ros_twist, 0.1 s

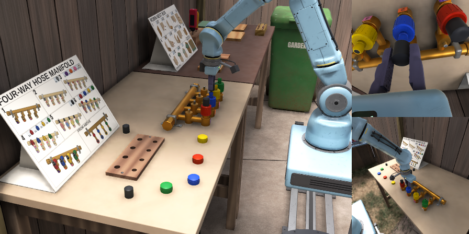R 492 -34 128, 1 0 -100, 0 100 0, 23. Camera 204 1311 662, 27 -86 -44, -95 -30 0

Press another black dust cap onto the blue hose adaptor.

twist: {linear: {x: 0.001, y: 0.000, z: -0.054}, angular: {x: 0.00, y: 0.00, z: 0.00}}
gripper: {position: 0.013}
